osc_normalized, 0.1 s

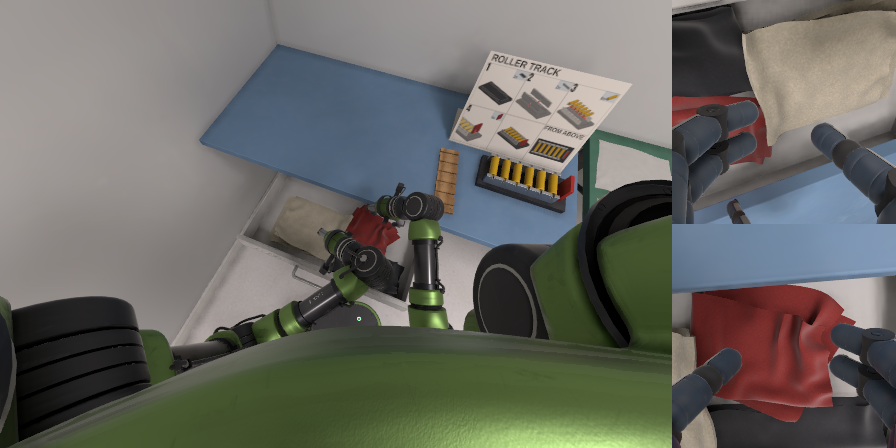R 431 -228 819, 23 -10 -97, -50 -86 -3, 58, tips 0 -37 145, 12 38 147, -12 38 147. L 343 -42 872, 38 7 -92, 65 69 33, 35, tips 0 27 145, 12 -25 147, -12 -26 147. Base. Head -9 66. Camera 91 -10 1584, 40 -6 -91, -15 -99 0

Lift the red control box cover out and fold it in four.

[0.005, 0.000, -0.025, -0.010, 0.004, -0.038, 0.16, 0.000, 0.019, -0.002, 0.000, -0.006, -0.001, 0.000, -0.007, -0.001, 0.000, 0.000, 0.000, 0.000, 0.000, 0.000, 0.44, 0.000, 0.000, 0.000, 0.000, 0.000, 0.000, 0.000, 0.000, 0.000, 0.000, 0.000, 0.000, 0.000, 0.000]
